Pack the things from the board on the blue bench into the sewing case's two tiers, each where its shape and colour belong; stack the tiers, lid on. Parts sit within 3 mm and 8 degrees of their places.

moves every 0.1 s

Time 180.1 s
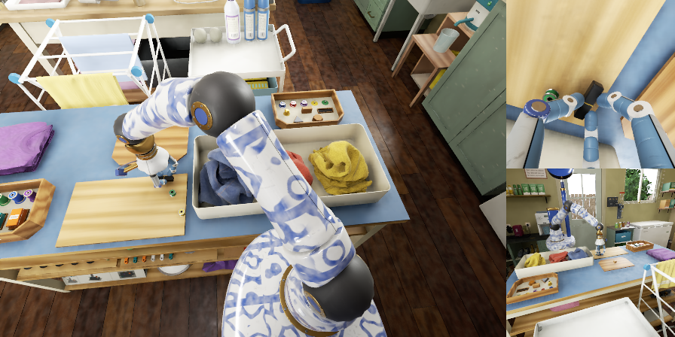C557 R429668358500600508496492600019t500482646i514509647m486509647e489561322

R502445501
R510441508
R520444515499499500500
R533456526
R544470535499499500500
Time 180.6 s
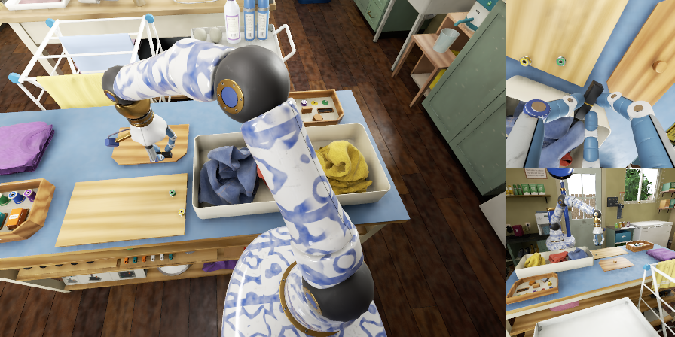C557 R436641364500600508495492600019t500482646i514509647m486509647e501549318

R549485539
R552494541499499499500
R553498541
R552500540500499500500
R552500540500499500500
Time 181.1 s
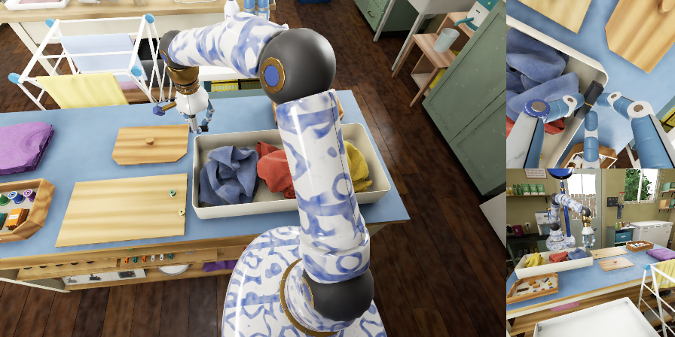C557 R463637384499600507494493600019t500482646i514509647m486509647e515547323

R552500541500499500500e526508517
R552500542499499500500
R552500541
R552500540500499500500
R552500540
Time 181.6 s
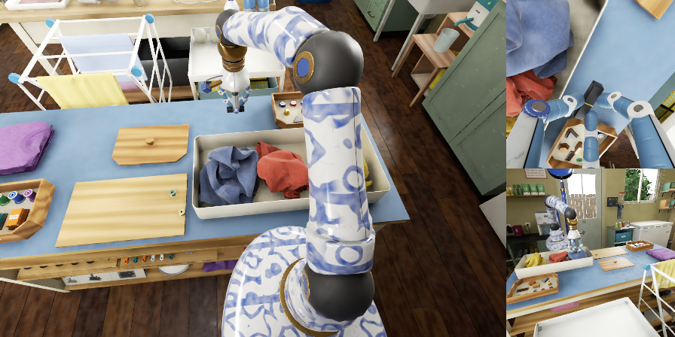C557 R490637405499600505492495600019t500482646i514509647m486509647e527553332

R552500541500499500500
R552501541
R551505540500499499500
R550511539500499499500
R545524536500499500500
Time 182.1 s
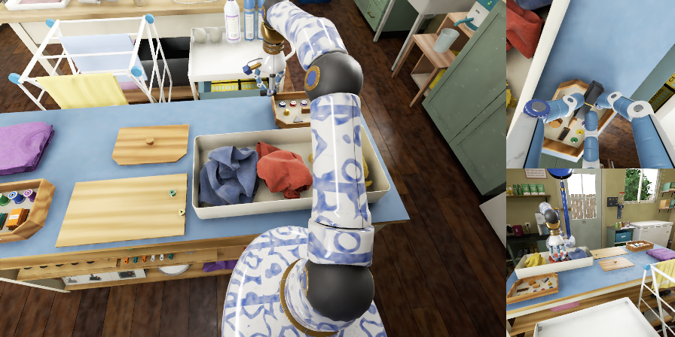C557 R517639426499600503490496599019t500482646i514509647m486509647e534570344

R539536531
R528543522
R515543513501499499500
R505533506
R501522503
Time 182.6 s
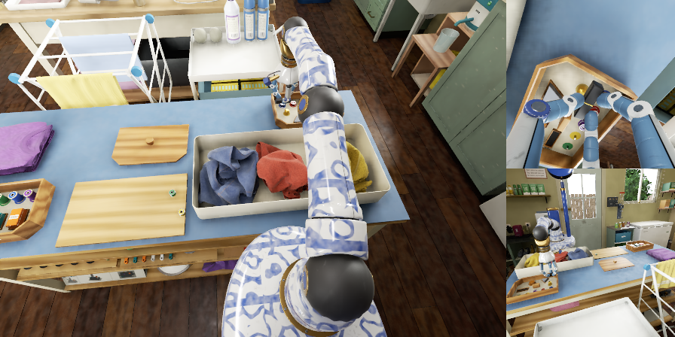C557 R529658435499600503488497599019t500482646i514509647m486509647e535593352

R500510501
R500503501
hold
hold
hold
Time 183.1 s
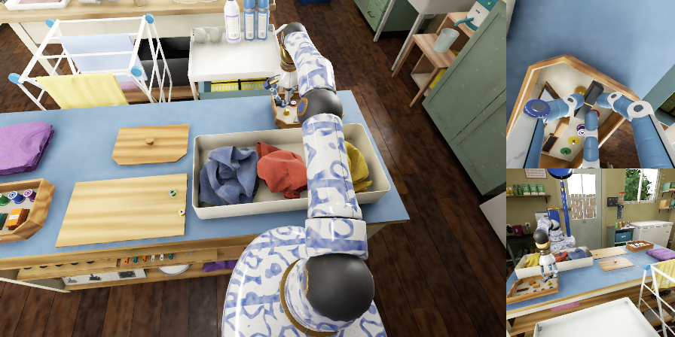C557 R530661436499600504488496599019t500482646i514509647m486509647e535594352

B500493500
B500482500
B500469501
B500458501
B500450501
